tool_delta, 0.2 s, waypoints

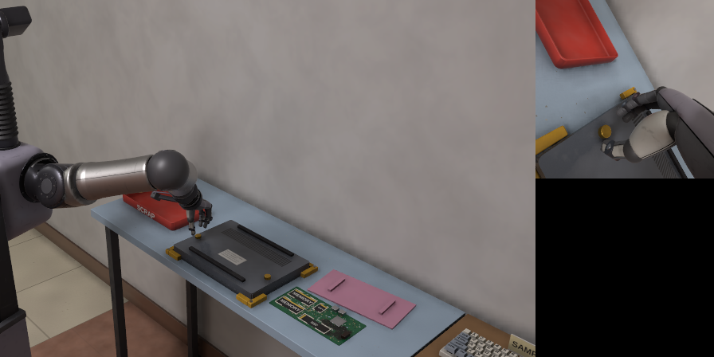R -172 925 1632, 0 100 0, 47 0 89, 37, tips 12 15 105, 20 63 106, 5 64 105, -8 34 55. Base. Camera 991, 1 43 90, 100 -3 0

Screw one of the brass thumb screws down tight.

R500499502t500500500i500500500m500500500r500500500 B500500500
